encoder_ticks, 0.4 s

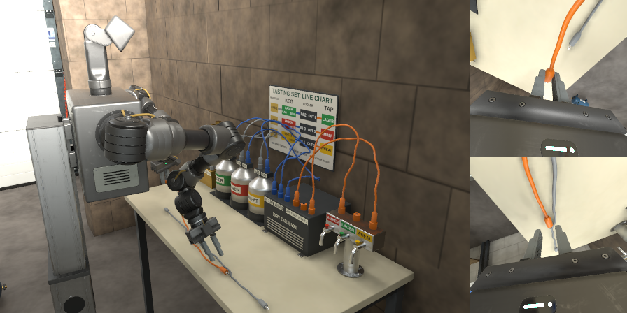R joints 81 -21 -141 110 -80 -18 129, 345 -137 60, 28 -45 -85, 96 20 21, 27. L joints 88 64 -121 131 -78 -32 90, 333 451 138, 8 25 -96, -92 -35 -16, 15. Torso joints 851. Base. Camera -73 -1210 785, 40 86 -30, 90 -43 -2
2965,1812,438,3300,1142,1848,3516,27,3045,2771,674,3541,1165,1685,3077,15,851,0,0,2048

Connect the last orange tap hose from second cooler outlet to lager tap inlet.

2930,1840,399,3257,1167,1801,3463,27,3045,2771,674,3541,1165,1685,3077,0,851,0,0,2048
